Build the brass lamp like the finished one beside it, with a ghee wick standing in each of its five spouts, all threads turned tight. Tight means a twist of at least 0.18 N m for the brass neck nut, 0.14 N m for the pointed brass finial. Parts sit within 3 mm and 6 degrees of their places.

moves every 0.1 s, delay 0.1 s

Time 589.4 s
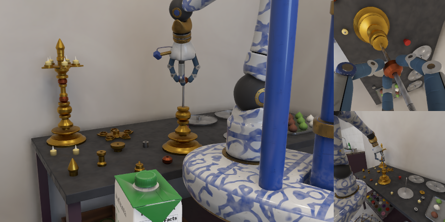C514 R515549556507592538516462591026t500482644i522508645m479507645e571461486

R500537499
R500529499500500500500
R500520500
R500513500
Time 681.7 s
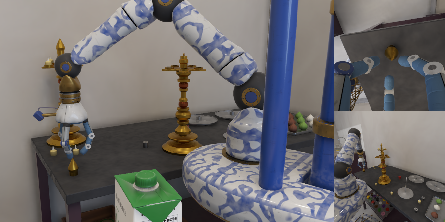C514 R430592499500600500517500599037t500473647i523513647m477514647e499487500

R494515504
R495526503
R499533501
R501529500
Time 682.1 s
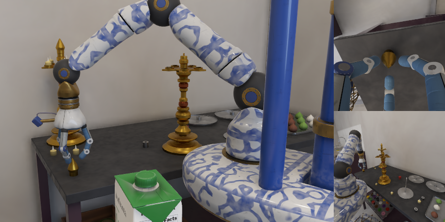C514 R428598500500600500517500599037t500473647i523513647m477514647e496491501

R501521500t500503500i497498500m503498500e493510504
R500511500t500509500i495497500m507495500e496506504
R500505500t500510500i495497500m509495500e499503502
Rt500505500i495497500m505497500
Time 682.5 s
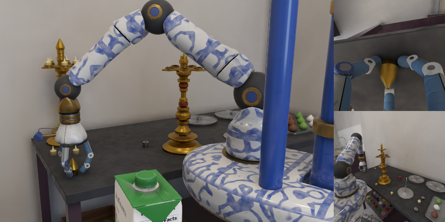C514 R428608500500600500517500599031t500477647i521512647m479512647e493495502

Rt500499500i495497500m501500500
Rt500503499i498499499m502498499
Rt500507498i496497498m507495497
Rt500510496i491495495m511493495
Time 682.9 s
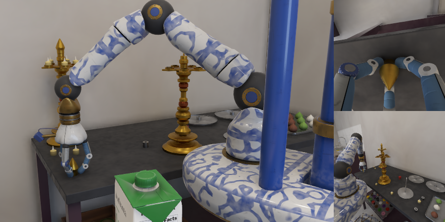C514 R428608500500600500517500599024t500480647i517510647m483510647e493495502

Rt500510496i489494494m513492494
Rt500509496
hold
R499499500
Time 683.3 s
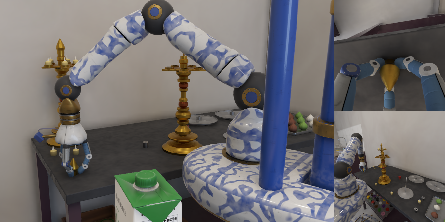C514 R428608500500600500517500599020t500483647i516510646m484510647e493495502

R500491500
R502480501500497500500
R511469507500486500500
R520462514500475500500
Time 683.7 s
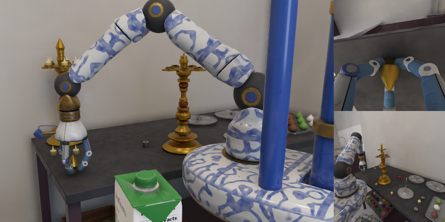C514 R429604500500600500515500599020t500483647i516509646m484509647e494493502

R529456520500464500500
R534453523500457500500
R536451525500455500500
R536451525500454499500e547475510
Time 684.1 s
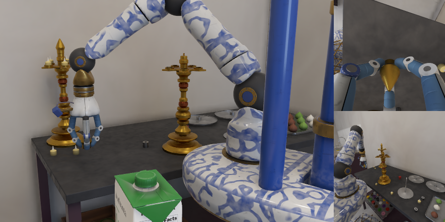C514 R440586507499600500466499594020t500483647i516509646m485509647e510481506

R536451525500454499500
R536452525500454499500
R536451524500454499500i490495495m512494494
R536451525500454499500
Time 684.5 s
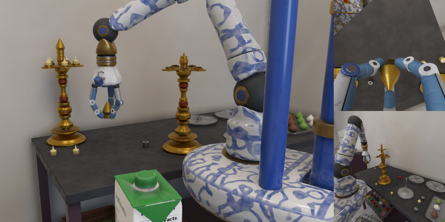C514 R455565518499600501415499552020t500483647i516509646m485509647e530470507

R536451525500454499500
R536452524500454499500
R536451524500454499500
R536451525500454499500
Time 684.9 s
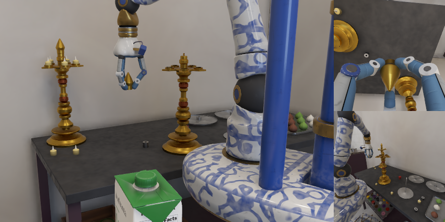C514 R471544528499600501401499486020t500483647i516510646m485510647e545463498

R536452526500453499500
R538455526500453499500
R542464529500453499500
R545473531500453499500
